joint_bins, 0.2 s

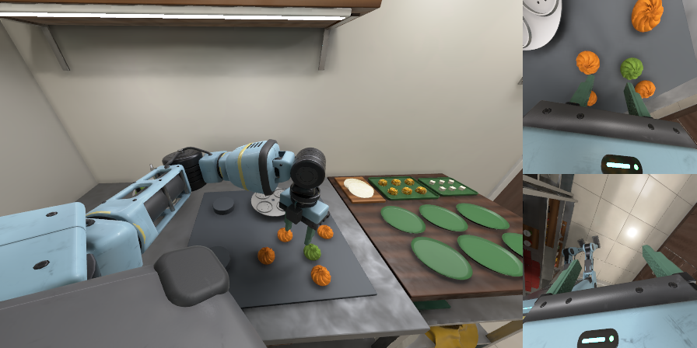R joints 45 125 11 120 -46 96 -149, 314 -386 1153, 0 0 -100, 0 -100 0, 110. L joints 107 51 -74 113 86 -99 64, 473 246 918, 0 0 -100, 6 -100 0, 54. Torso joints 385. Base. Head 49 32. Camera 181 67 1310, 56 64 -52, 75 -66 0

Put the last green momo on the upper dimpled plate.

127 127 127 129 127 127 129 255 129 108 123 114 124 129 143 126 130 128 128 128 128 128
